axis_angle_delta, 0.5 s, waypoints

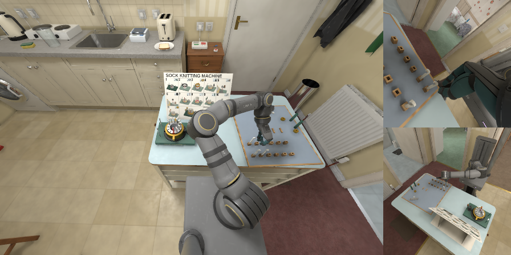R 336 -174 140, 1 1 -100, -95 -31 -1, 2, tips 13 29 104, 13 50 105, 5 36 62. Base. Camera 13 161 698, 58 1 -81, 2 -100 0

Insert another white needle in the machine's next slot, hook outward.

position: -1.7 -5.5 -2.8; rotation: 0.00 0.02 -1.00 14.6; gripper: 0.2; thumb: 0.0 -0.1 0.0; index: 0.0 0.1 0.0; middle: 0.0 0.0 0.0
base: 0.0 0.0 0.0
